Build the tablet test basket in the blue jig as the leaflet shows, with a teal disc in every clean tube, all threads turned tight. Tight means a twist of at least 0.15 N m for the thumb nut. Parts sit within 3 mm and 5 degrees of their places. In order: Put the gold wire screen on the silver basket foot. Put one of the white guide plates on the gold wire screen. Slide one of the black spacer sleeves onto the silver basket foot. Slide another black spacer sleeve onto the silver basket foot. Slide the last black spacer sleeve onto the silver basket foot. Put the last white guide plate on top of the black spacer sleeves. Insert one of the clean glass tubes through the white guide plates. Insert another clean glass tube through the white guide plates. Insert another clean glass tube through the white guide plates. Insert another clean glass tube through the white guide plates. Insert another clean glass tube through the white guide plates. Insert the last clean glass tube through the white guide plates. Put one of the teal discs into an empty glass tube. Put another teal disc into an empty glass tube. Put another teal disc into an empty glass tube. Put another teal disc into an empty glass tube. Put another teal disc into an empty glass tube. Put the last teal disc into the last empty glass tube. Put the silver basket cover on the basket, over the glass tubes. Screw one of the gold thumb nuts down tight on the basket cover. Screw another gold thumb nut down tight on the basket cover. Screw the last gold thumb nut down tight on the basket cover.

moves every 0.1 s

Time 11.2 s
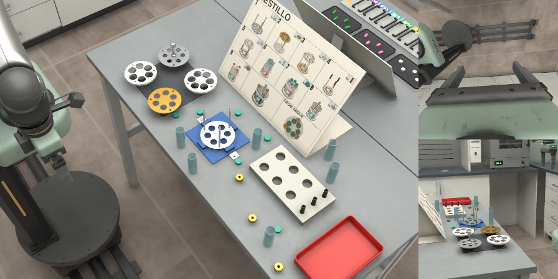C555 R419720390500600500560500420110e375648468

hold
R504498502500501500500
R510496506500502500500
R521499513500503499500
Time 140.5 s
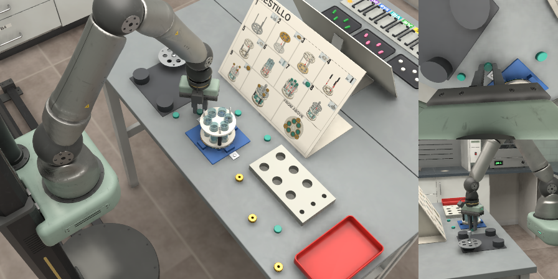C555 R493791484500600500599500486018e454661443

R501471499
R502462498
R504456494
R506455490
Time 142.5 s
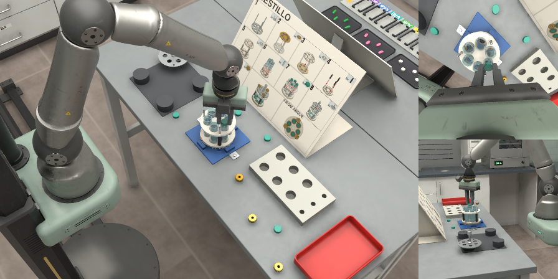C555 R511767455500600500599500488018e444653427

R500504501
R500505500
R500504499e504501497
hold
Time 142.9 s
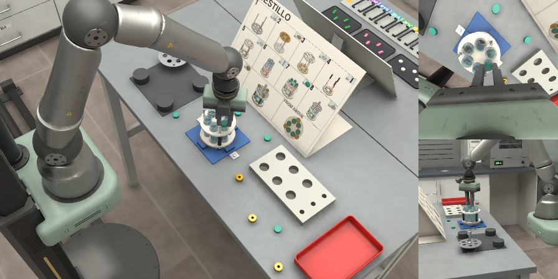C555 R511769455500600500599500488018e446654426

R500501500500500500510
R500500501500500500503
hold
hold
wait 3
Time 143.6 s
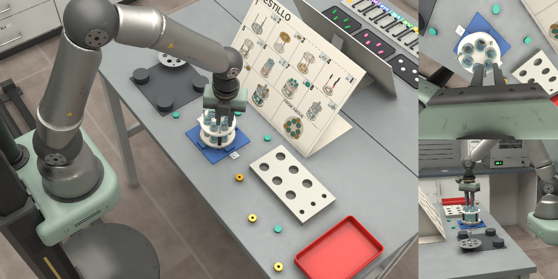C555 R511769456500600500599500488021e446654426

R500492500
R501484502500501500500
R503477508500506500500
R507475516500510500517
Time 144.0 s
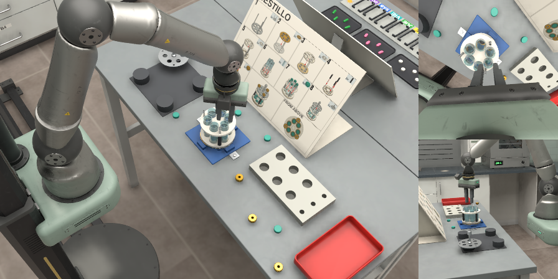C555 R511762457500600500599500484021e443653426

R509484522500513500500
R510497526500516500500
R510507527500517500500
R510512526500517500500
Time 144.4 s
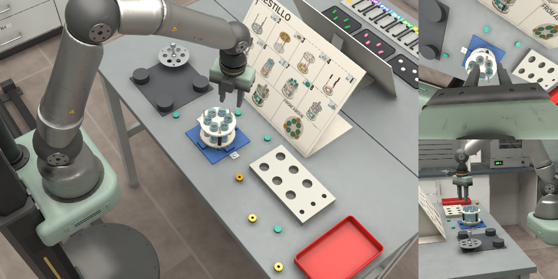C555 R515759468500600500592500462038e447655430

R511517526500517500500
R511522526500516500500
R510530525500515500500
R508538522500513500500
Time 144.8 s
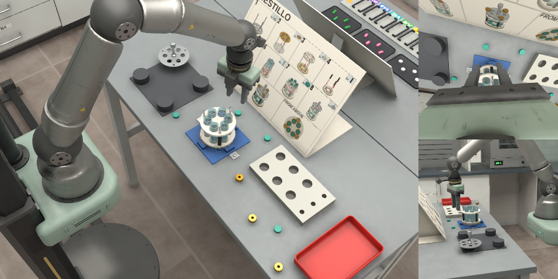C555 R520769479500600500580500440038e457661438

R506541516500509500500
R504539509500506499500
R502530504501503499500
R500519501
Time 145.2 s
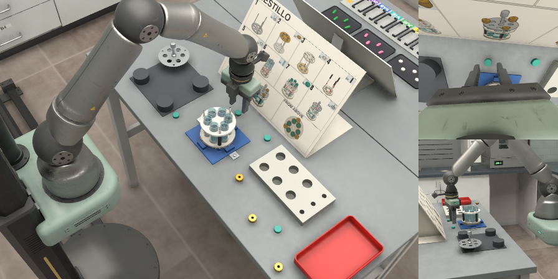C555 R522786484500600500573500432038e465669445

R500509500
hold
hold
hold
R499503499
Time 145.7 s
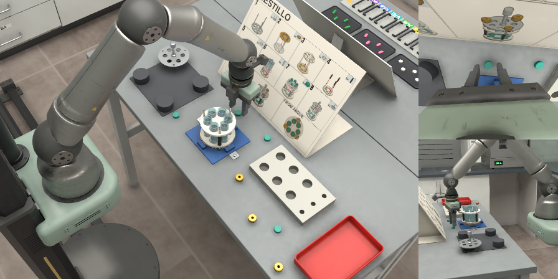C555 R522788484500600500573500432038e466670445

R499507499
R500508500
R500507500
hold
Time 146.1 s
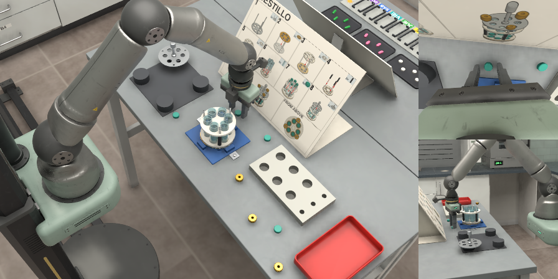C555 R522791484500600500573500432038e467671446

hold
R500500500500500500476
hold
hold
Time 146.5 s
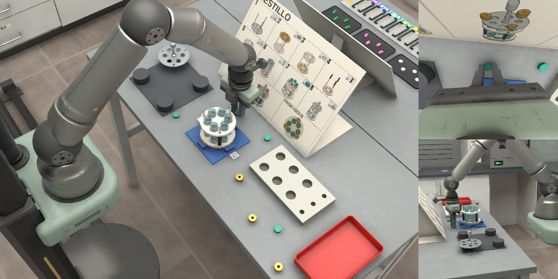C555 R522792484500600500573500432018e468671446

hold
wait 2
R500493500
R500483500
R498470498
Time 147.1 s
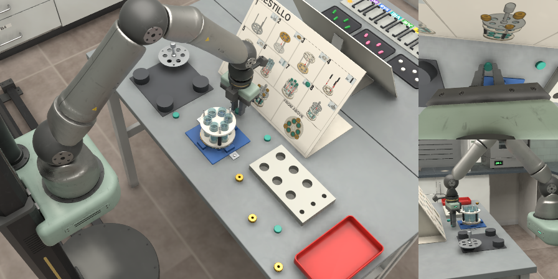C555 R522788484500600500573500432018e466669445

R496461497
R492457493
R487456490
R481459484
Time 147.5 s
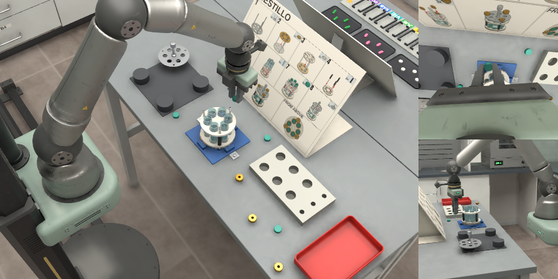C555 R518770481500600500573500432018e455660439

R476464480
R472471476
R470480474
R476503479
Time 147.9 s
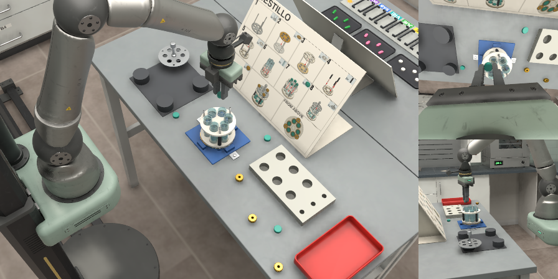C555 R506757471501600501573500432018e438652431

R484524487
R493526493
R497518497
R499510500
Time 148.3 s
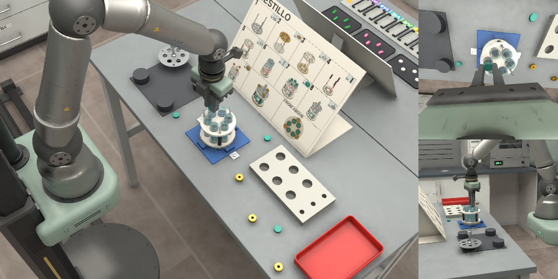C555 R502766467500600500573500432018e439652431

hold
hold
hold
hold
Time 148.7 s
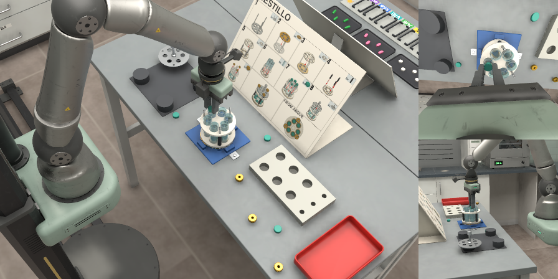C555 R502767467500600500573500432018e440652432

R501502500
R501504500
R501504500
R500504500
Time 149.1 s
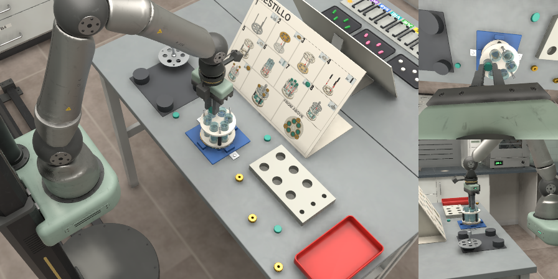C555 R502768467500600500573500432018e441653432

hold
R500501500499500500510
R500500500500500500503
R500500500
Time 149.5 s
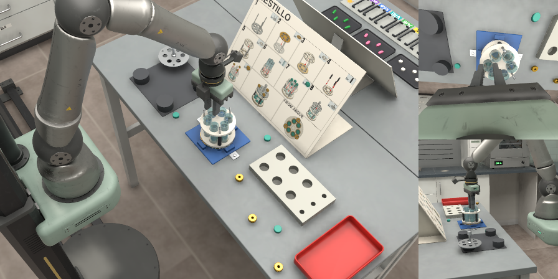C555 R502769467500600500573500432021e441653432

hold
hold
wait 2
R500491500
R503482499
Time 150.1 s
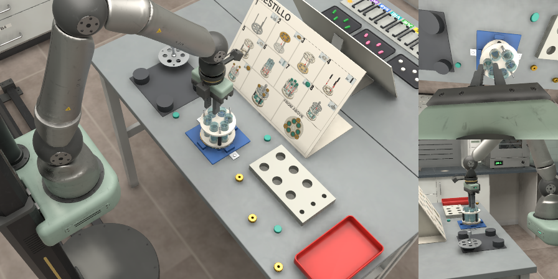C555 R502766467500600500573500432021e440652432

R515475497500502500500
R529475495499504500517
R540489494499505500500
R546506493500506500500
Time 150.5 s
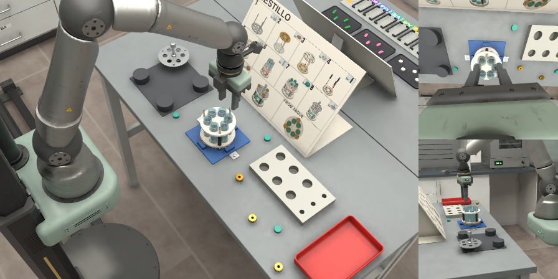C555 R516759465500600499569500427038e443653431

R549519492500506500500
R546525492500505500500
R542531494500505500500
R537536494500505499500
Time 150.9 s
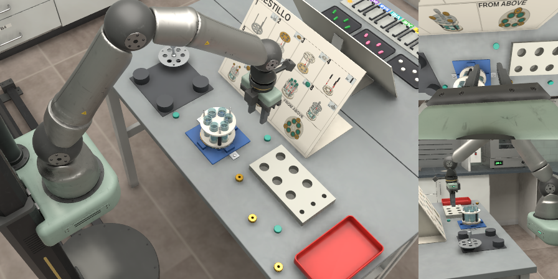C555 R536771462499600499563500422038e462663434

R528541496500503499500
R519542497501502499500
R510534498
R503522499
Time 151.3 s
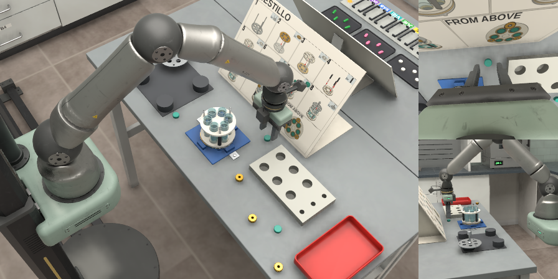C555 R543787460500600500560500420038e474674436

R500510501e505505499
R500503501e502502498
Re501500499
R500500500
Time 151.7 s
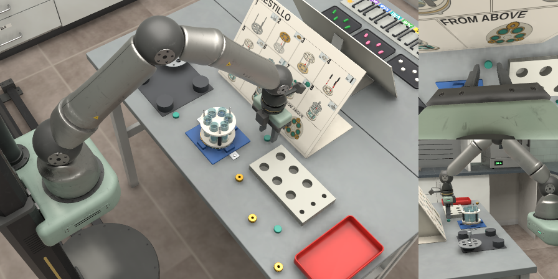C555 R543788461500600500561500420038e475675436

hold
hold
R499503500
R499507499
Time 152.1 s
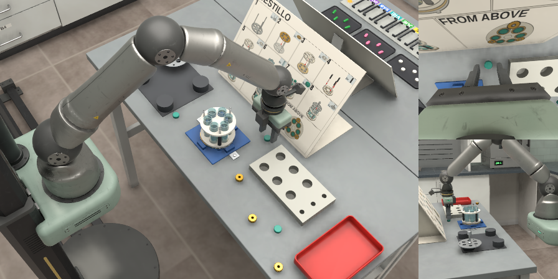C555 R543789461500600500560500420038e475675436

R500508499
R500507500
R500505500
R500502500
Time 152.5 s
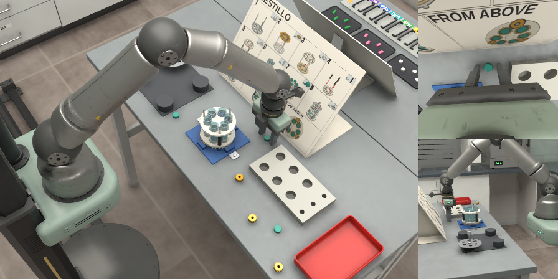C555 R543792460500600500561500420038e477676436

hold
R500499500500500500477
hold
hold
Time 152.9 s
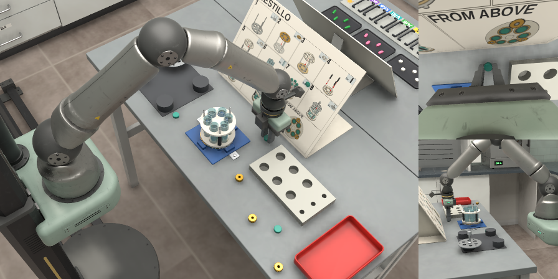C555 R543792460500600500561500420018e477676436

hold
hold
R500500500500500500496
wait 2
R499492500
R497482501
R490471503
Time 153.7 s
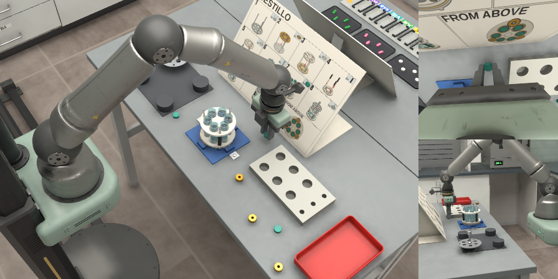C555 R542786461500600500560500420018e475674436

R482463505
R474460506
R469461507
R466462508
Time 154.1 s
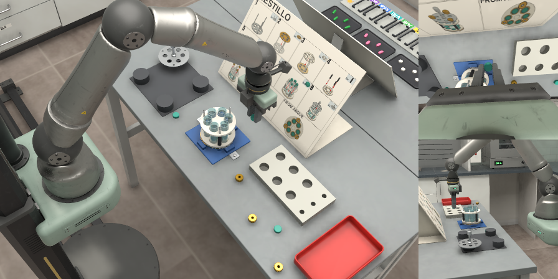C555 R530769463501600500561500420018e461663434

R464464508499499501500
R463467509
R463474509
R469498507
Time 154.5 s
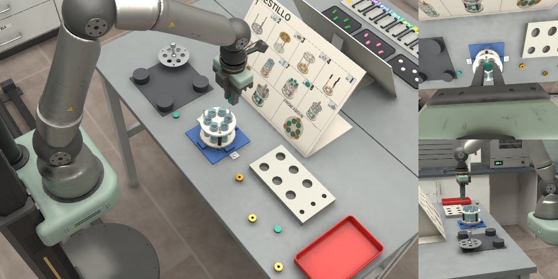C555 R513756467501600500561499421018e444654432

R478522505
R489527503
R495519501
R499510500
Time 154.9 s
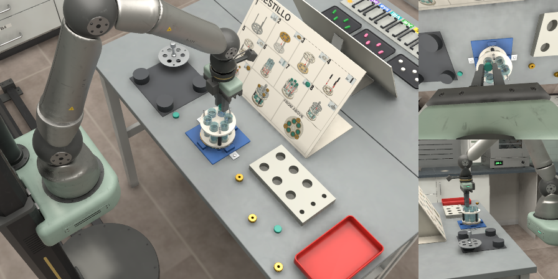C555 R509766468500600499561500421018e444654433

hold
R500500500
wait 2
R500502500
R500504500
